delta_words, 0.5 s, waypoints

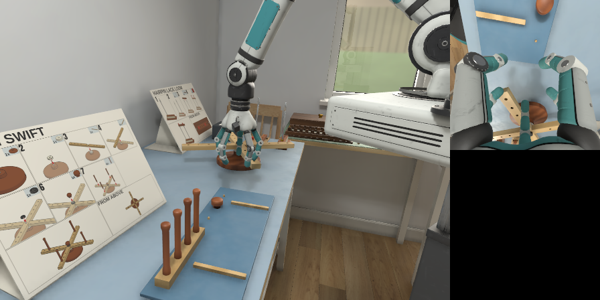R 51 308 899, 0 100 1, -47 -1 88, 92, tips 0 -59 147, 49 -16 147, 30 42 147, -30 42 147, -50 -16 147. Camera 428, 1 31 95, 100 -4 0

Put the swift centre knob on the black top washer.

R left 46 down 36 near 103 ccw 7 close 39t500519500i479507500m487482500r512482500l521508500
